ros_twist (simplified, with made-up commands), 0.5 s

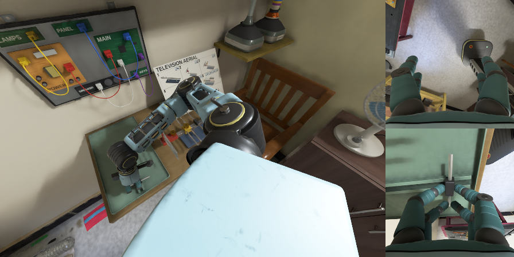R 384 -120 821, 13 17 -98, -81 59 0, 14, tips 19 -15 131, 19 15 132, -19 9 131, -19 -9 131. L 304 440 1111, 0 0 -100, 0 -100 0, 112, tips 19 66 131, 19 -66 131, -19 -66 131, -19 66 131. Base. Head -66 52. Camera 83 -68 1417, 25 -56 -79, -91 -41 0

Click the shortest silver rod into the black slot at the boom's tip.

right_twist: {linear: {x: 0.000, y: 0.000, z: 0.000}, angular: {x: 0.00, y: 0.00, z: 0.00}}
right_gripper: {position: 0.000}
right_thumb: {thumb_x: -0.002, thumb_y: 0.061, thumb_z: -0.038}
right_index: {index_x: 0.000, index_y: -0.087, index_z: -0.068}
right_middle: {middle_x: 0.000, middle_y: -0.080, middle_z: -0.069}
right_ring: {ring_x: 0.000, ring_y: 0.079, ring_z: -0.069}
left_twist: {linear: {x: 0.000, y: 0.000, z: 0.000}, angular: {x: 0.00, y: 0.00, z: 0.00}}
left_gripper: {position: 0.112}
left_thumb: {thumb_x: 0.000, thumb_y: 0.000, thumb_z: 0.000}
left_index: {index_x: 0.000, index_y: 0.000, index_z: 0.000}
left_middle: {middle_x: 0.000, middle_y: 0.000, middle_z: 0.000}
left_ring: {ring_x: 0.000, ring_y: 0.000, ring_z: 0.000}
cmd_vel: {linear: {x: 0.000, y: 0.000}, angular: {z: 0.000}}
head: {pan: 0.00, tilt: 0.00}
